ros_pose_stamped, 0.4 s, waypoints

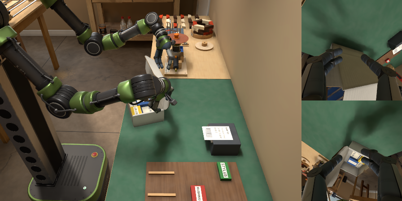R 659 -178 175, 5 40 -91, -68 -66 -33, 45, tips 0 -32 146, 12 30 147, -12 30 146. L 663 116 174, 4 -41 -91, 66 -67 33, 45, tips 0 32 145, 12 -31 147, -12 -30 147. Base. Camera 673 -935 813, -6 77 -64, 100 6 -3
right_pose: {position: {x: 0.6586, y: -0.1783, z: 0.1754}, orientation: {x: -0.909, y: 0.360, z: 0.053, w: 0.202}}
right_gripper: {position: 0.0452}
right_thumb: {thumb_x: 0.0000, thumb_y: -0.0320, thumb_z: 0.1456}
right_index: {index_x: 0.0115, index_y: 0.0303, index_z: 0.1468}
right_middle: {middle_x: -0.0115, middle_y: 0.0303, middle_z: 0.1465}
left_pose: {position: {x: 0.6632, y: 0.1164, z: 0.1736}, orientation: {x: 0.913, y: 0.351, z: -0.054, w: 0.202}}
left_gripper: {position: 0.0449}
left_thumb: {thumb_x: 0.0000, thumb_y: 0.0315, thumb_z: 0.1453}
left_index: {index_x: 0.0115, index_y: -0.0307, index_z: 0.1468}
left_middle: {middle_x: -0.0115, middle_y: -0.0301, middle_z: 0.1469}
base: {forward: 0.0000, left: 0.0000, turn_left: 0.000}

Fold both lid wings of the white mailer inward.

right_pose: {position: {x: 0.6234, y: -0.1800, z: 0.1627}, orientation: {x: -0.947, y: 0.269, z: -0.001, w: 0.175}}
right_gripper: {position: 0.0098}
right_thumb: {thumb_x: 0.0000, thumb_y: -0.0070, thumb_z: 0.1374}
right_index: {index_x: 0.0115, index_y: 0.0110, index_z: 0.1417}
right_middle: {middle_x: -0.0115, middle_y: 0.0116, middle_z: 0.1413}
left_pose: {position: {x: 0.6628, y: 0.1165, z: 0.1738}, orientation: {x: 0.913, y: 0.351, z: -0.054, w: 0.202}}
left_gripper: {position: 0.0448}
left_thumb: {thumb_x: 0.0000, thumb_y: 0.0312, thumb_z: 0.1454}
left_index: {index_x: 0.0115, index_y: -0.0304, index_z: 0.1462}
left_middle: {middle_x: -0.0115, middle_y: -0.0305, middle_z: 0.1469}
base: {forward: -0.0001, left: 0.0000, turn_left: 0.000}
